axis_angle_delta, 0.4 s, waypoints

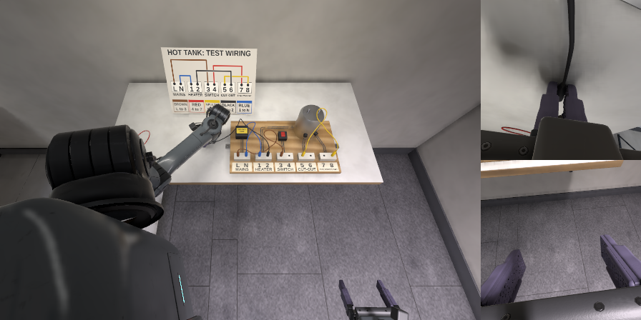R 494 -101 991, 33 68 -65, 94 -32 14, 94. L 184 607 857, -45 7 -89, -16 -99 0, 11. Base. Head 71 63. Camera 181 60 1700, 15 43 -89, 95 -33 0

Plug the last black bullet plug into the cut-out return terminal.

right position: 0.0 0.0 0.0
left position: 7.7 -2.4 9.7; rotation: 0.32 -0.93 0.21 27.2; gripper: 0.0
base: 0.0 0.0 0.0
head: -0.1 0.0
